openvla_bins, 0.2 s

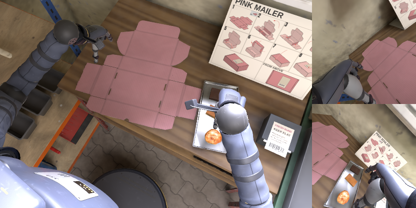R 206 20 786, 5 41 91, 33 -87 37, 65, tips 15 -8 124, 15 101 125, 6 44 74, -10 40 68, -22 39 60. L -204 -213 945, 3 42 91, -45 82 -37, 67, tips 15 9 124, 15 -101 125, 6 -44 74, -10 -40 66, -22 -39 60. Base. Camera 981, -6 -37 -93

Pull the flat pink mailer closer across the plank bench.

121 114 156 125 125 122 133 128 133 127 128 121 125 128 128 128 128 128 128 128 128 128 119 128 146 127 127 129 139 128 124 128 128 133 126 128 128 128 128 128 128 128 128 128 128 128 128
